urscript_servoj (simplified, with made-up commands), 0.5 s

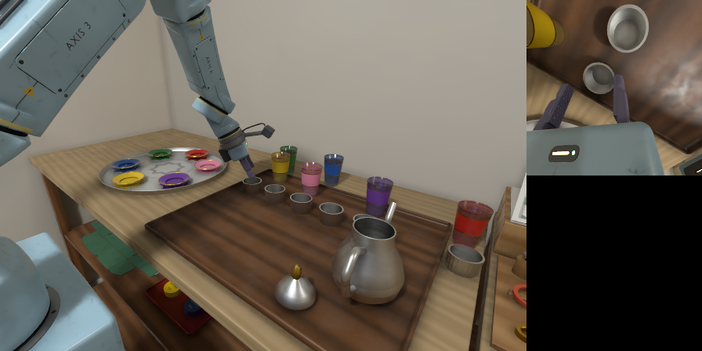R joints 9 39 25 110 -81 46 -78, 592 19 73, 30 -31 -90, -72 -69 0, 64. Torso joints 485. Base. Camera 104 -438 346, 70 60 -39, 65 -76 0
servoj([0.1497, 0.6863, 0.4330, 1.9263, -1.4089, 0.7950, -1.3694])
rq_move(30)
set_torso([0.485])
set_base([0.000, 0.000, 0.0000])

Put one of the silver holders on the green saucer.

servoj([0.1456, 0.7031, 0.4187, 1.9249, -1.4288, 0.7793, -1.3454])
set_base([0.000, 0.000, -0.0001])
